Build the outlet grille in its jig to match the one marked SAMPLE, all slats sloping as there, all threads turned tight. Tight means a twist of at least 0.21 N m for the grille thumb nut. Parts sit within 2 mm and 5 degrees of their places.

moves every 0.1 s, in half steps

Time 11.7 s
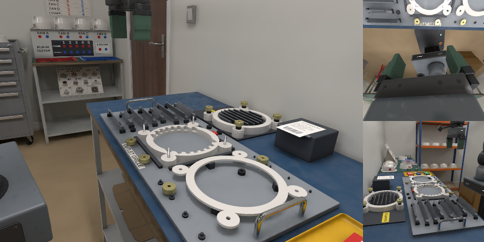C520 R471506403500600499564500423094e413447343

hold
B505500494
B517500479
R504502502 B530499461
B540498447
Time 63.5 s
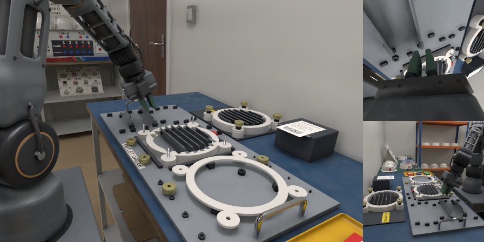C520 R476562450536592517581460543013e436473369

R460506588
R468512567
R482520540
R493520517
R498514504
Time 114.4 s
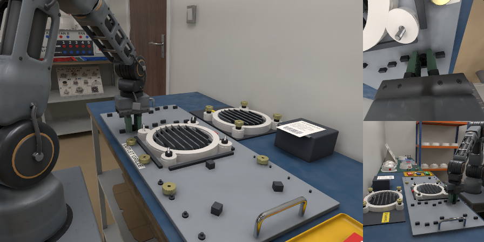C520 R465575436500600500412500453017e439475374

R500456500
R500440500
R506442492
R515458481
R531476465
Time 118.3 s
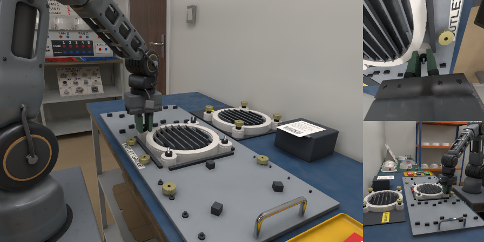C520 R475571423500600500412500453017e439472364

hold
hold
R500490500
R500470500
R499460498500498500500
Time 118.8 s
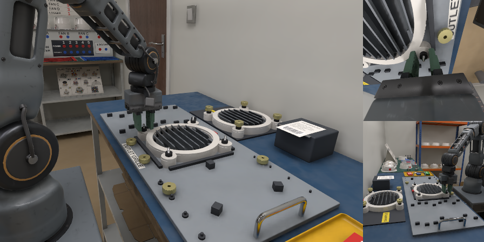C520 R475568423500600500412500453026e438472362

R499464498500492500500
R498474494500476500516
R494486490500452500500
R491496487500436500500
R490500485500432500500
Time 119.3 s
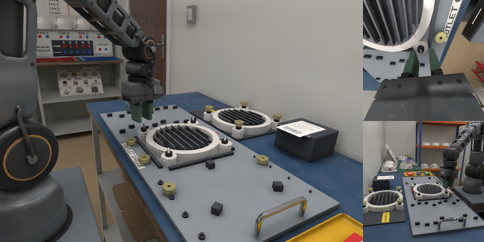C520 R474562421500600500427500432026e435471358

R491500484500432500500
R491500484500432500500
R491502487498432501500
R491502487500430500500
R490500485500430500500
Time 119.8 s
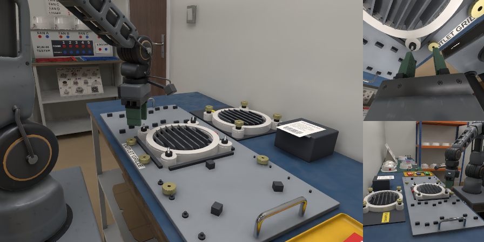C520 R471562417500600500491500400042e433470354

R491500484500432500500
R491500487500432500500
R490502485500432500500
R490508485500434500500
R491516487500440500500
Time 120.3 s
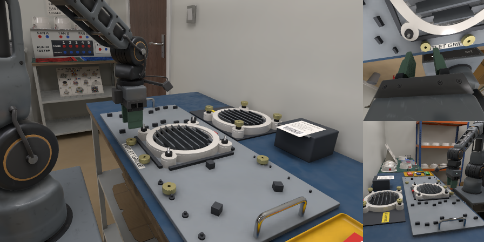C520 R469563413500600500553500415042e431470350

R495526491500458500500
R499534496500482500500
R500530497
R500516500
R500506500500500500500
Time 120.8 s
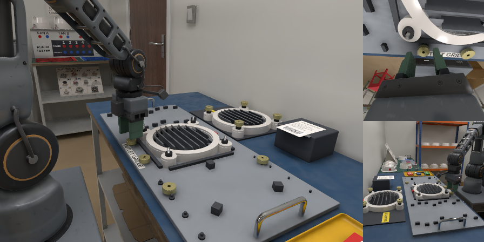C520 R468570411500600500568500427042e432470353

R500502500
hold
hold
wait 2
R500510500499500498500
R500520500
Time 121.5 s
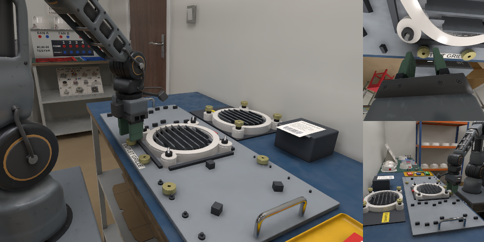C520 R468572411500600499568499427042e432470354

R500522500
R500518500500500500460
R500510500
R500504500
hold
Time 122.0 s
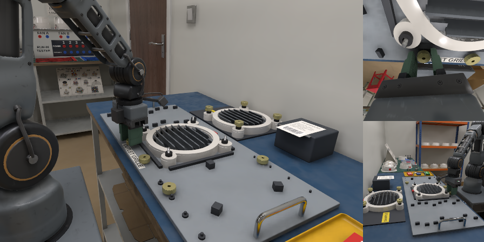C520 R468575411500600499568499427028e434471356

hold
hold
R500496500
R500478500
R500454500
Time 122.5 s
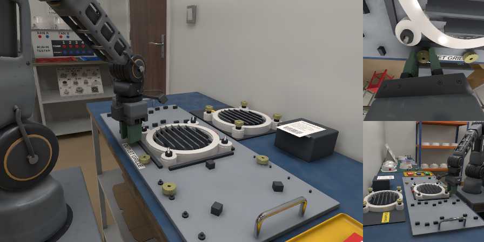C520 R468572411500600499568499427027e433471355

R500438500500498500500
R501436502500490500500
R505454506500464500500
R508476512498436501500
R510490515498420501500
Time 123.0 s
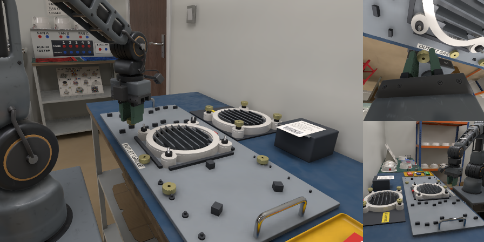C520 R469559413500600499589500454027e430470349

R512496516500414500500
R510500515500412500500
R510500518500412500500
R509500516501412502500
R510500515501412502500
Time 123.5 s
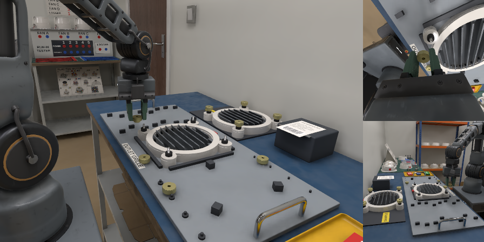C520 R472559418499600499593501536027e432470354

R510500515502412499500
R510500515502412499500
R512500516502412499500
R510502515500414500500
R508506512500428500500
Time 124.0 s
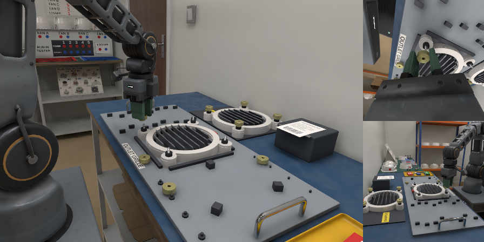C520 R475560422500600500538500593027e435471358

R506510510500446500500
R502510506500470500500
R500508503
hold
R502500499500500500500
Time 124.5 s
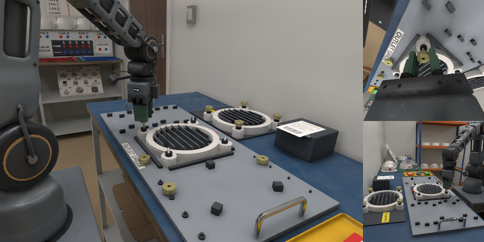C520 R475562423500600500520500598027e436471360

hold
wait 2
R500502500
R500504500500498500500
R499506498
R499508498
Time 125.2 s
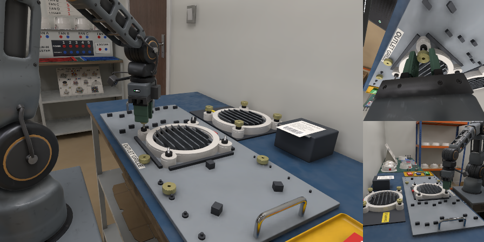C520 R475563423500600500519500598027e436471360

R500510500
R501510502
R500510500
R500510500
R500508500
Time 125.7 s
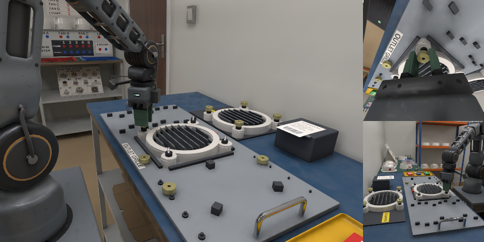C520 R475565423500600500519500598027e437472361

hold
hold
R500502500500546497500
R500502500502590499500
R500502500500604500500
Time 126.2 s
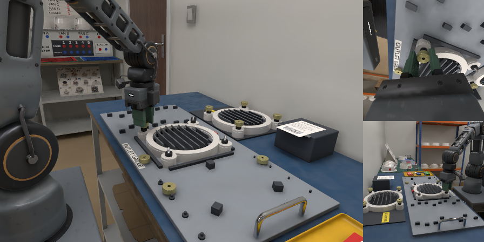C520 R475566423501600500558500582027e437472361

R500502500500606500500
R500502500500608500500
R500502500501608502500
R500502500503608500500
R500502500500608500500
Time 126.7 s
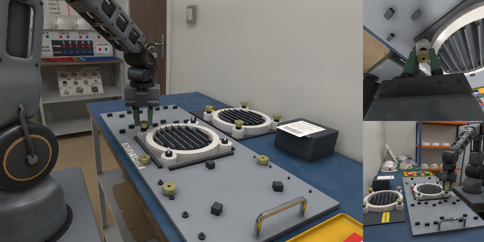C520 R475566423501600500600499495027e437472361

R500502500500608500500
R500502500500608500500
R500502500501608502500
R500502500503606500500
R500502500502606499500
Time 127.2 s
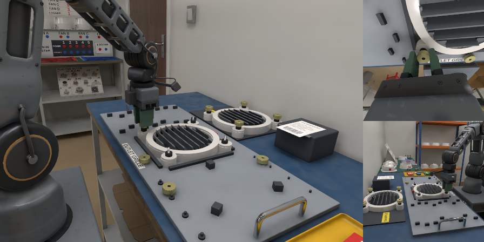C520 R475566423501600500548499412027e437472361

R500502500500608500500
R500502500501608502500
R500502500501606502500
R500502500501606502500
R500502500502608499500
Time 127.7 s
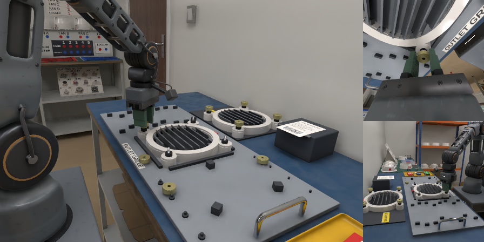C520 R475566423500600499451500413026e437472362

R500502500502608499500
R500502500502606499500
R500502500501606502500
R500502500501606502500
R500502500500608500500
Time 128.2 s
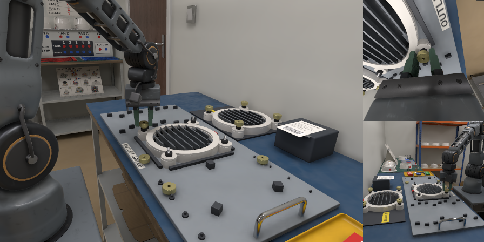C520 R475566423500600500400500495026e437472361

R500502500500600500510
R500502500500562500509
R500502500500522500500
hold
R500500500500492500500
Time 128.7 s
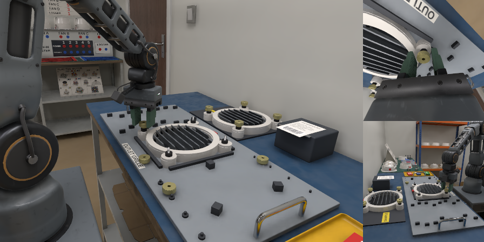C520 R475566423500600499405500532035e437472362

R500504500500452500500
R500508500500408500500
R500506500500388500500
R500502500500386500500
R500500500500386500500
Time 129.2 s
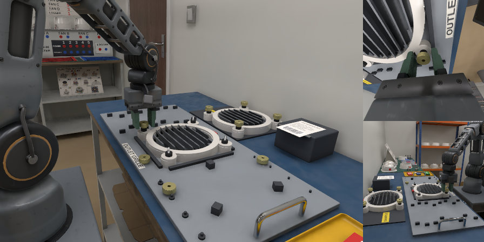C520 R475567423500600500416500446035e438472362

R500500500500384500500
R500500500500384500500
R502500499499386498500
R502500499499386498500
R500500500500386500500
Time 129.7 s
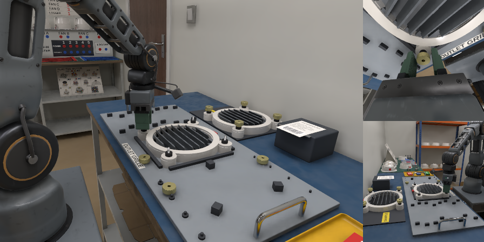C520 R475567423501600500509500400035e438472362

R500500500500386500500
R500500500500386500500
R500500500497386500500
R500500500497386500500
R500500500500384500500
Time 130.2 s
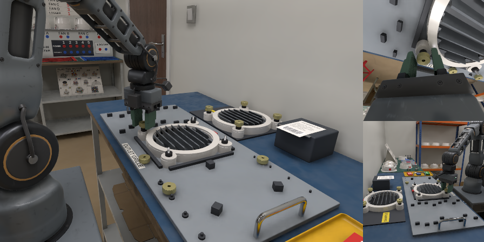C520 R475567423501600499593499462035e438472362

R500500500500384500500
R500500500500386500500
R500500500500386500500
R500500500499386498500
R500500500499386498500
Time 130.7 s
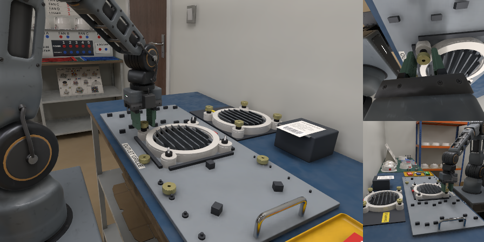C520 R475567423501600500583500556035e438472362

R500500500500386500500
R502500499500384500500
R500500500499384498500
R500500500499394498465
R500500500500434500500
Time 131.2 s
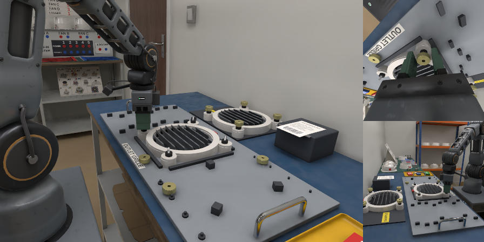C520 R475567423501600500491500600035e437472362

hold
R500500500500498500500
hold
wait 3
R500500500500548500500
R500500500500596500500
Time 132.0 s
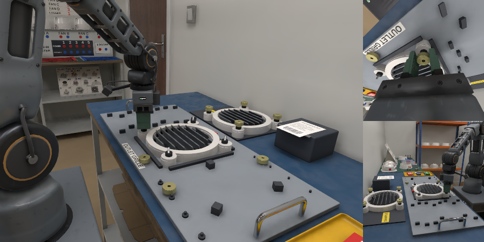C520 R475567423501600500496500600027e438472362

R500500500500612500500
R500500500501614502500
R500500500501616502500
R500500500500616500500
R500500500500614500500
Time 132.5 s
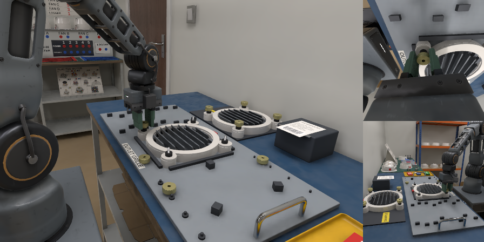C520 R475568423501600499586500551027e438472362

R500500500500614500500
R500500500502616499500
R500500500502616499500
R500500500502614499500
R500500500500614500500
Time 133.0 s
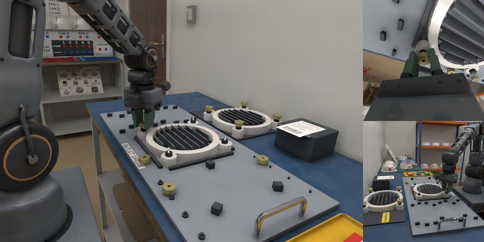C520 R475568423501600499585499447027e438472362

R500500500501614502500
R500500500503614500500
R500500500502614499500
R500500500500616500500
R500500500501616502500
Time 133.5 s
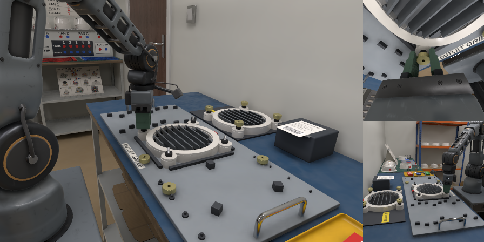C520 R475568423501600499503499400026e438472362

R500500500503614500500
R500500500502614499500
R500500500502614499500
R500500500502614499500
R500500500502616499500
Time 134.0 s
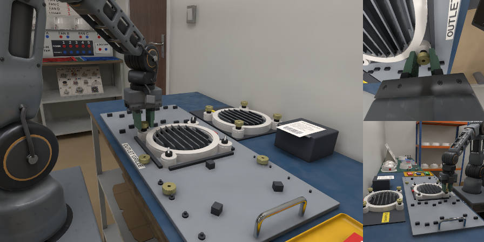C520 R475568423500600499408500461026e438472362

R500500500502616499500
R500500500502606499510
R500500500502566499509
hold
R500500500500504500500
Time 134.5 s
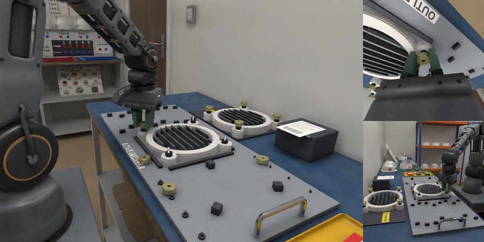C520 R475568423500600500405501532026e438472362

hold
hold
R500500500500490500500
R500500500500450500500
R500498500500408500500
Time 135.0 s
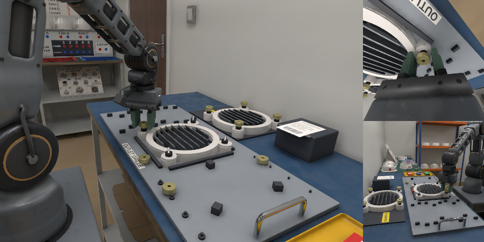C520 R475568423500600499401500517035e438472362

R500498500500390500500
R500500500500386500500
R500500500500386500500
R502500499500386500500
R502500499500386500500
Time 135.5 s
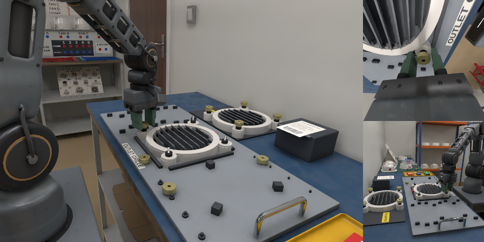C520 R475568423500600500438500422035e438472362

R500500500499386498500
R500500500499384498500
R500500500500384500500
R500500500498386501500
R500500500500386500500
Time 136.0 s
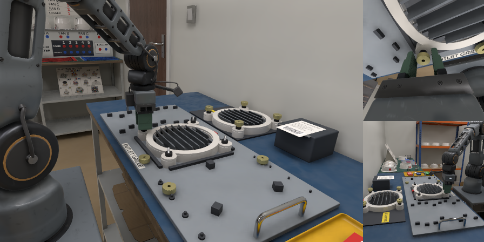C520 R475568423500600500541500409035e438472362

R500500500500386500500
R500500500499386498500
R500500500499384498500
R500500500500384500500
R500500500498386501500
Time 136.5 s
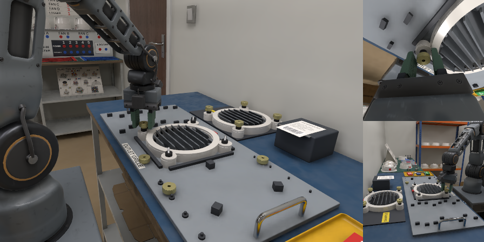C520 R475568423500600500600500494035e438472362

R500500500499386498500
R500500500499386498500
R500498500500386500500
R500500500500384500500
R502500499500384500500
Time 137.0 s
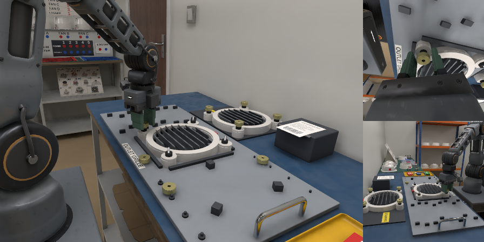C520 R475568423501600500551500586035e438472362

R500500500499386498500
R500500500499394498465
R500500500500434500500
R500500500500478500500
R500500500
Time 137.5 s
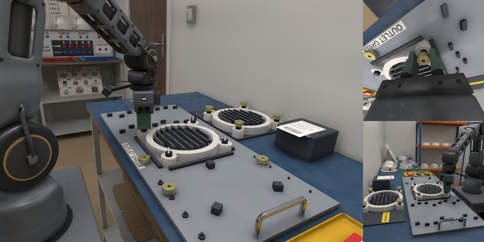C520 R475568423501600500481500598027e438472362

R500500500500500500500
hold
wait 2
R500500500500548500500
R500502500501598502500
R500502500501614502500
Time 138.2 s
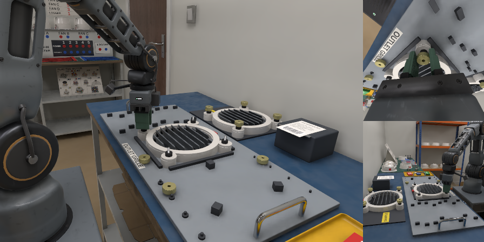C520 R475568423501600500517500599026e438472362

R500502500500614500500
R500502500500614500500
R500502500500616500500
R500502500502616499500
R500502500503614500500
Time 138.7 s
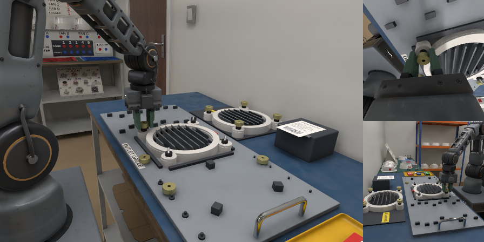C520 R475568423501600499595500531026e438472362

R500502500503614500500
R500502500500614500500
R500502500500614500500
R500502500500616500500
R500502500501616502500
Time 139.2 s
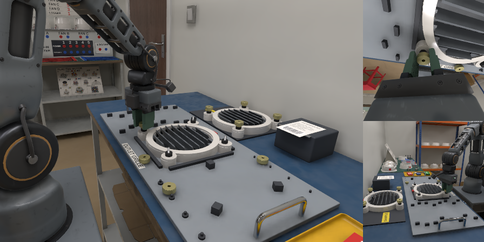C520 R475568423501600499571499430026e438472362

R500502500501614502500
R500502500502614499500
R500502500502614499500
R500502500501614502500
R500500500501614502500
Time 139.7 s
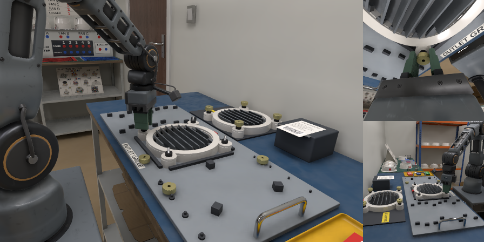C520 R475568423501600499482499402026e438472362

R500500500502616499500
R500500500502616499500
R500500500502614499500
R500502500502614499500
R500500500502616499500
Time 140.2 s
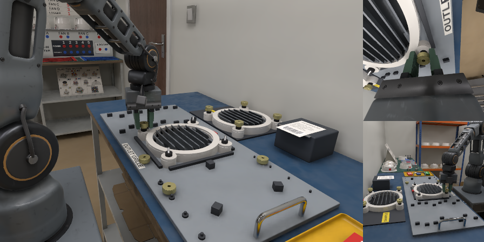C520 R475568423500600499402500481026e438472363

R500500500502608499510
R500500500502566499509
R500500500502522499500
hold
R500500500500492500500
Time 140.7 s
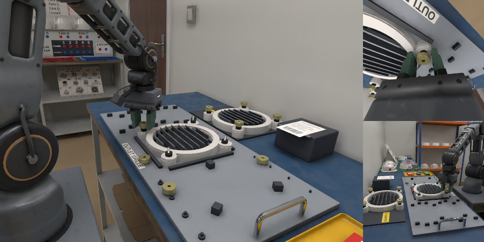C520 R475568423501600500405501533035e438472362

R500500500500452500500
R500500500500408500500
R500498500500388500500
R502498499499386498500
R502500499499386498500
